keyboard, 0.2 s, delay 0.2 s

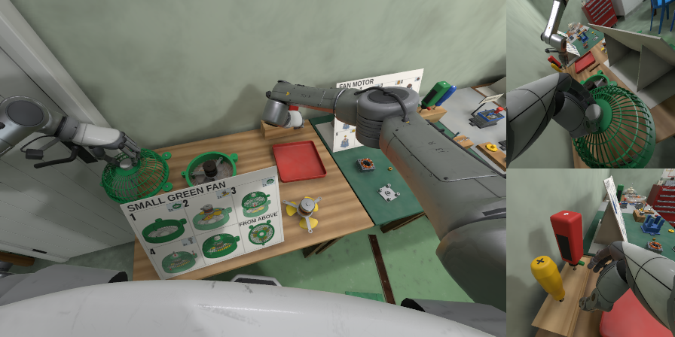R 148 619 667, -14 85 51, 98 4 20, 64, tips 12 11 133, 25 91 136, 7 91 135, -11 91 132. L -398 505 366, 1 100 1, -97 1 -26, 29, tips 15 -28 134, 25 -73 136, 7 -72 135, -11 -66 131. Base. Head 5 56. Camera 731, 0 83 56, 100 0 0

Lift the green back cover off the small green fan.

R> w8 L> x15
